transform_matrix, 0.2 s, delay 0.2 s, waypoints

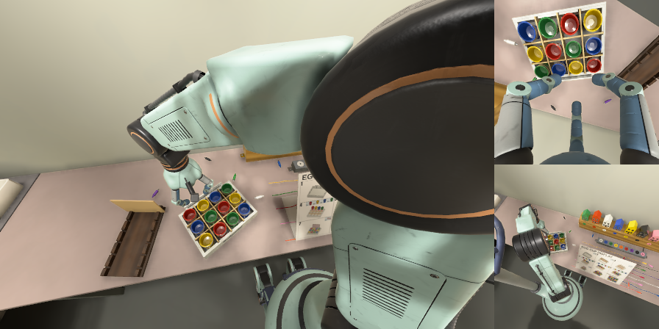R 314 317 218, 0 -1 -100, 14 99 -1, 54, tips 0 -35 146, 31 18 147, -31 18 146. Base. Camera 47 197 685, 59 -11 -80, -18 -98 0
matrix: -0.991 0.136 0.000 0.314 0.136 0.991 -0.013 0.317 -0.002 -0.012 -1.000 0.218; gripper: 0.054; thumb: 0.000 -0.035 0.146; index: 0.031 0.018 0.147; middle: -0.031 0.018 0.146
base: 0.000 0.000 0.000

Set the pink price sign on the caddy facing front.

matrix: -0.985 -0.173 0.003 0.324 -0.173 0.985 -0.007 0.365 -0.002 -0.008 -1.000 0.227; gripper: 0.055; thumb: 0.000 -0.034 0.146; index: 0.032 0.018 0.147; middle: -0.030 0.017 0.146
